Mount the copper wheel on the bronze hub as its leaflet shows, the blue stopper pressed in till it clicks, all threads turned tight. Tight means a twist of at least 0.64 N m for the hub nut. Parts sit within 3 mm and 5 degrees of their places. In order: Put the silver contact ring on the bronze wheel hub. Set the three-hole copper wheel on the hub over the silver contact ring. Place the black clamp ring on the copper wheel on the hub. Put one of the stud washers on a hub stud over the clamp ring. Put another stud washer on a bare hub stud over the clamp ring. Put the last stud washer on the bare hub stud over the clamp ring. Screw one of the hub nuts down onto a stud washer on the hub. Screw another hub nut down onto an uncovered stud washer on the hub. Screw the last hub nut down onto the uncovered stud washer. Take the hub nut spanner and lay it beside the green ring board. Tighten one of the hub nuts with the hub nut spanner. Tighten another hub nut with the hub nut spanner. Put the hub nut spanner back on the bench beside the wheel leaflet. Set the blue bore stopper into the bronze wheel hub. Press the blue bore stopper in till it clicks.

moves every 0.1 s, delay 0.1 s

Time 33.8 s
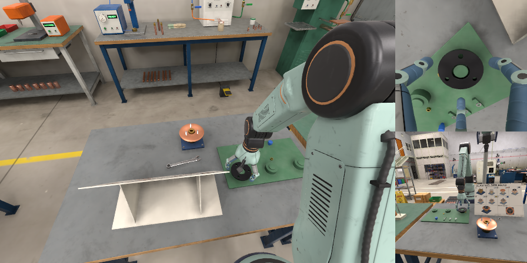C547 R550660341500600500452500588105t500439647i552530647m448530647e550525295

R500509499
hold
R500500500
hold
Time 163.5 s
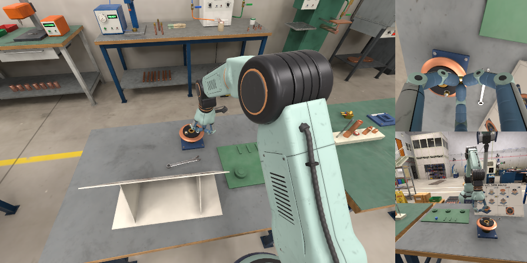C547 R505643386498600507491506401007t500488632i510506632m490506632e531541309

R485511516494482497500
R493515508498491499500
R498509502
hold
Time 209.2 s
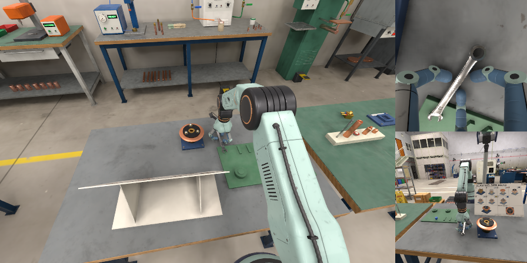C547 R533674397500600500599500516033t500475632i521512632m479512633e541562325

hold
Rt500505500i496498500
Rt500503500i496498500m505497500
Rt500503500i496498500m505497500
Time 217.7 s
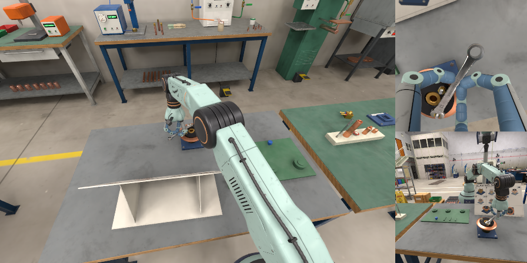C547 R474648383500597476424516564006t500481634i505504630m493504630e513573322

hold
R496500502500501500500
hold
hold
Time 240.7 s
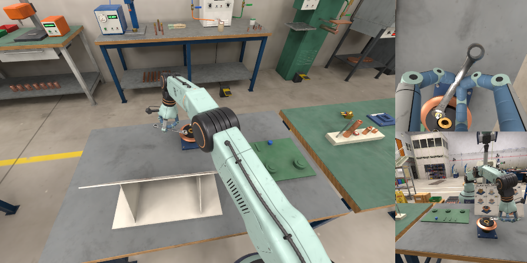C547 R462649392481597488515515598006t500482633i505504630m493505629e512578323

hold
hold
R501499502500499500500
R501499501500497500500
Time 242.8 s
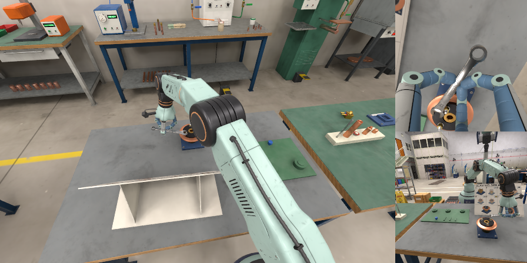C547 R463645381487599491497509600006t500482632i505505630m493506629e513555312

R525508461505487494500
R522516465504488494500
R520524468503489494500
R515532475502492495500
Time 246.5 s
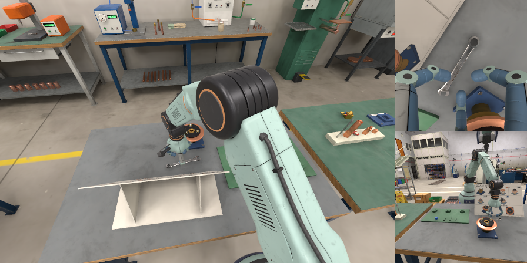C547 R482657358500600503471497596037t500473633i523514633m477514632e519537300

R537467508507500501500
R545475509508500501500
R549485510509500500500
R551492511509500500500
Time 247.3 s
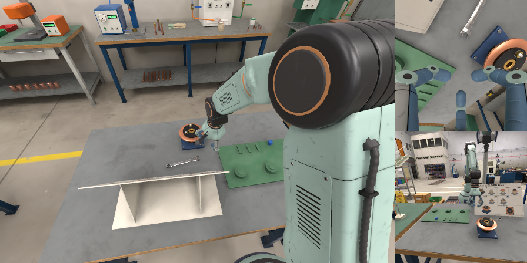C547 R521642367496596527471473592038t500473633i523514633m476514632e541522289

R552500511
R552500511
R553500512498500499500
R552501512496500498500
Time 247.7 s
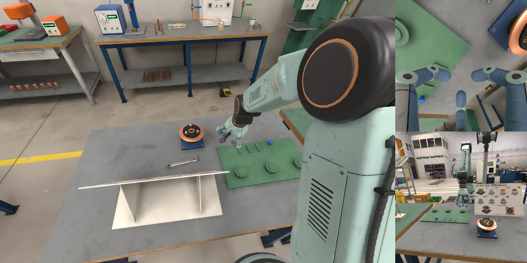C547 R544642373496595529471471591038t500473633i523514633m476514632e550523291

R552502513494500498500
R553502513492501499500
R553503512490501499500
R552503512490500498500
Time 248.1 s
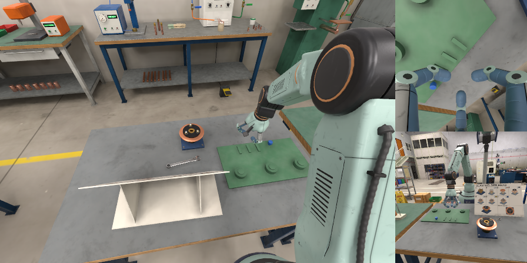C547 R567642378497598519471481594038t500473633i523514633m476514632e559529299

R551505513490500498500
R550508512490500498500
R542519510492500498500
R531530508494500498500
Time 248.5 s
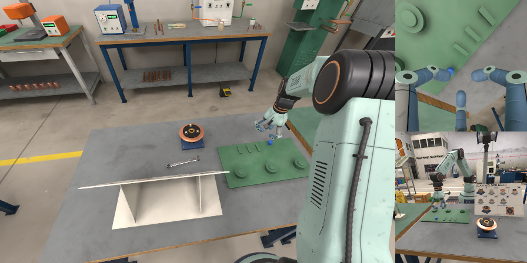C547 R589645383499600504471496596038t500473633i523514633m476514632e569541310

R517530504
R507523502
R502512500
hold
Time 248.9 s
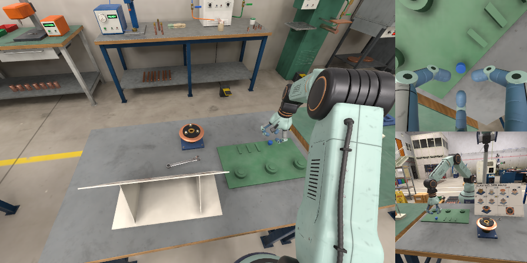C547 R596657384500600500471500596038t500473633i523514633m476514632e572548315

R499500500500500500500
hold
hold
R501508500
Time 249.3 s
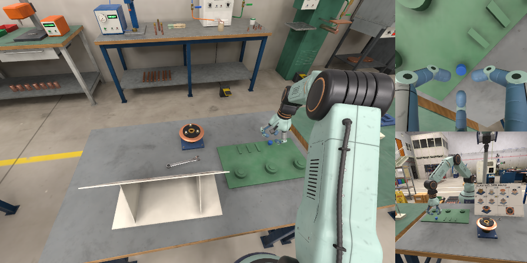C547 R596657384500600500471500596038t500473633i523514633m476514632e572548315

R501516501
R501520501
R500520501
R500517500
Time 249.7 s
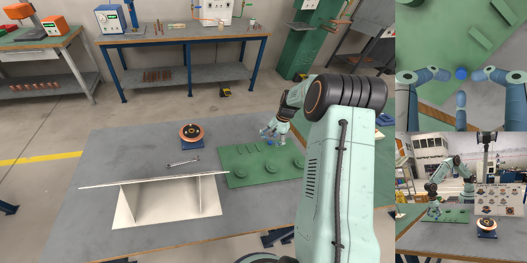C547 R596664385500600500471500596038t500473633i523514633m476514632e573552318

R500513500
hold
R500502500
hold
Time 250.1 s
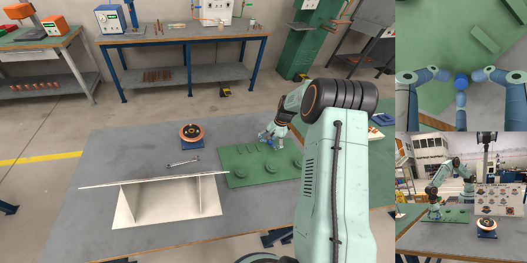C547 R596668385500600500471500596038t500473633i523514633m476514632e573554319

hold
Rt500505500i495497500m504498500
hold
Rt500505500m504498500
Rt500503500i495497500m504498500
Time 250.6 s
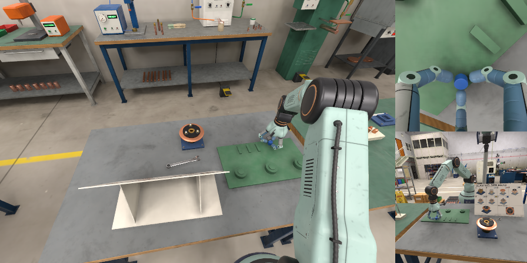C547 R596668385500600500471500596029t500478633i519511633m480512632e573554319

Rt500503500i495497500m504498500
Rt500503500m504497500
Rt500503500i495497500m504497500
Rt500504500i495497500m504497500
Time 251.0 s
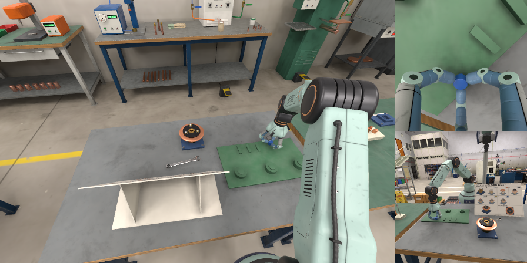C547 R596668385500600500471500596020t500481633i515508633m484509633e573554319

Rt500500499i498499499m501500499
Rt500502498i496498496m504498497
Rt500503497i493496494m507496495
Ri494496495
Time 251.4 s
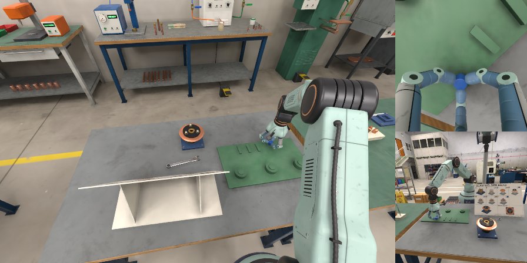C547 R596668385500600500471500596018t500482632i513508632m484509632e573554319

Rm506497497
hold
hold
R500489500i494498497
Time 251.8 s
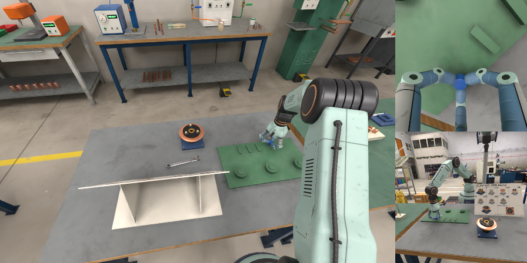C547 R596668385500600500471500596018t500482632i513507632m485508632e573554319

R499475500
R495462500501500500500
R488454501503501500500
R476455502506501500500
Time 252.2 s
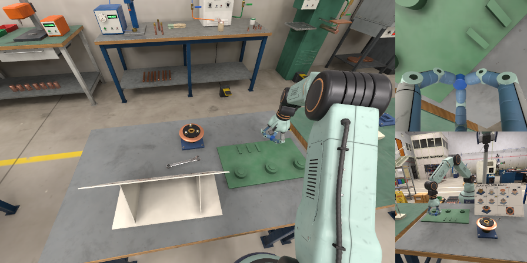C547 R594653385500600503471498596018t500482632i513508632m485508632e570545313

R465462502508501501500
R455473502510501501500
R448483503513502501500
R446492503513502502500
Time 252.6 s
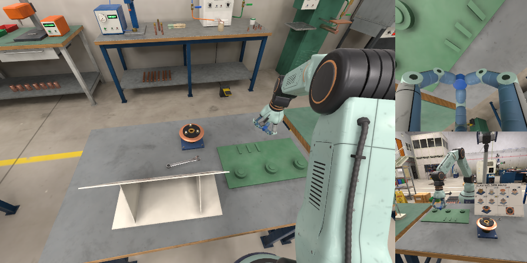C547 R575641386499598518474482595018t500482632i513508632m485508632e561533304

R445496503512502502500
R445498504510502501500
R444498504507501501500
R444499505504501502500
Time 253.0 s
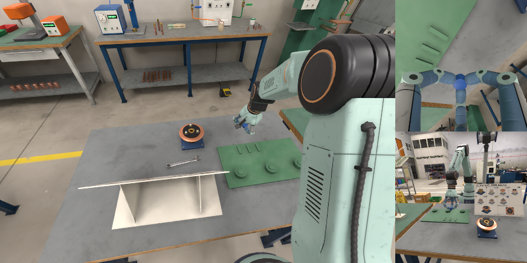C547 R551639388499595533476468592018t500482632i513508632m485508632e551528299

R445500505500502502500
R445501505496502501500
R444501506493501500500
R445502506490501500500
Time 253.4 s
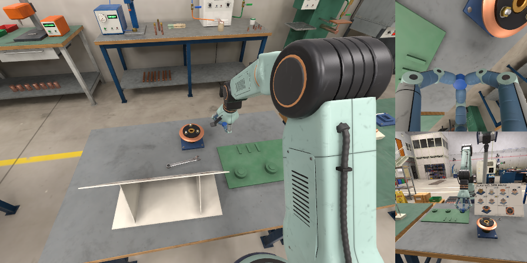C547 R527640390499596528479472594018t500482632i513508632m485508632e541531302

R446503506488502501500
R446503506487502501500
R447503506486502500500
R453508505488501500500i495496496m506497496
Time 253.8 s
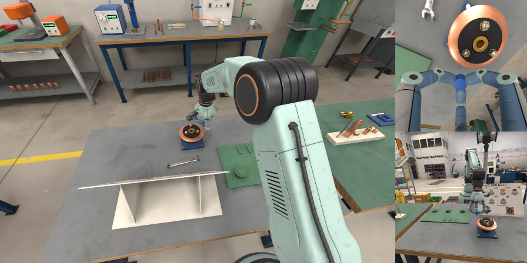C547 R503641392500600509482491598018t500482632i513508632m485508632e529544311

R463514504491501500500
R480517502
R493517500
R500510500500500501500
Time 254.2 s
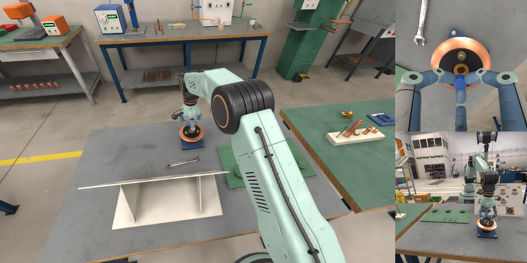C547 R493647393500600500483500599018t500481632i514507632m485508632e523555317

hold
hold
R500500500
hold
R499503500
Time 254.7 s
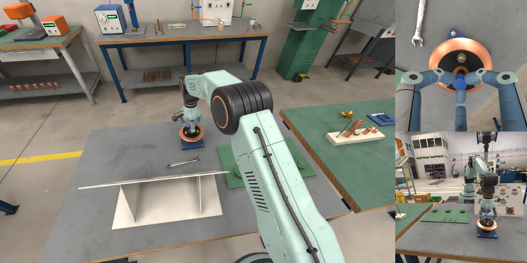C547 R493648393500600500483500599018t500481632i514507632m485508632e523556317

R498506501
R499507501
R500507500
Ri494498497m505497497
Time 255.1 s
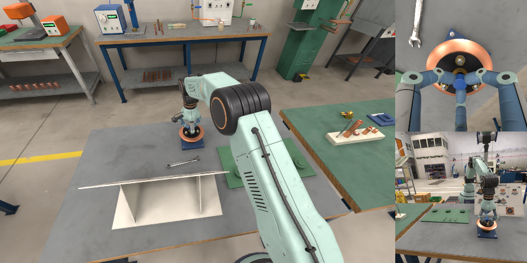C547 R492651393500600500483500599018t500481632i514507632m485508632e523557318

hold
hold
R500502500
R500504500
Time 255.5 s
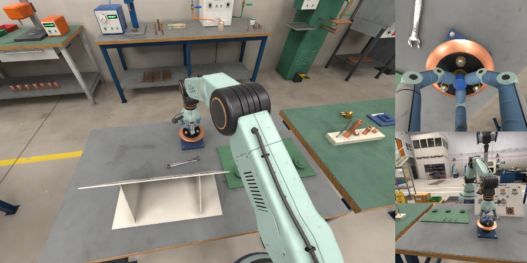C547 R492652393500600500483500599018t500482632i513507632m485508632e523557318

hold
R500501500
hold
hold
Rt500502499i497498498m503498498
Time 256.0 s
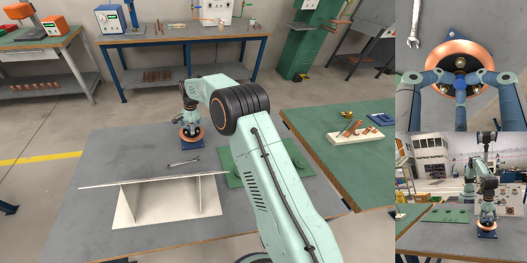C547 R492653393500600500483500599018t500482632i513507632m485508632e523558318

Rt500500501i499500500m501500500
Rt500498500i502501500m498501500
Rt500496500i504502500m496502500
Rt500496500
Rt500498500
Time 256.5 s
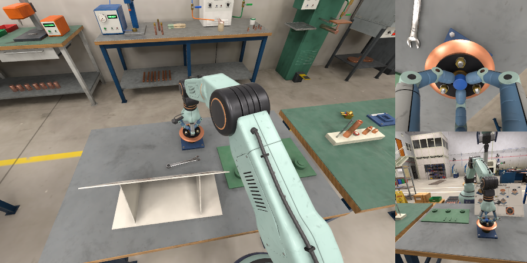C547 R492653393500600500483500599025t500478632i517509632m482510632e523558318

Rt500499500i503502500m499501500
hold
R500496500i502502500
R500489500
R500488500m499501500
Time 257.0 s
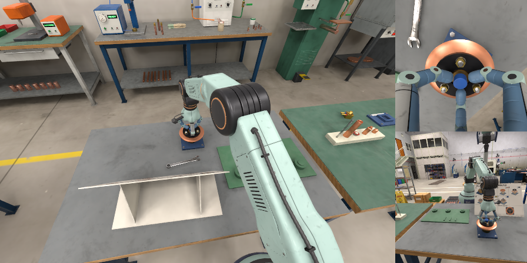C547 R492650393500600500483500599029t500477632i519511632m481511632e523557318

R500494500m499501501
hold
hold
Rt500505500i496498500m504498500
hold
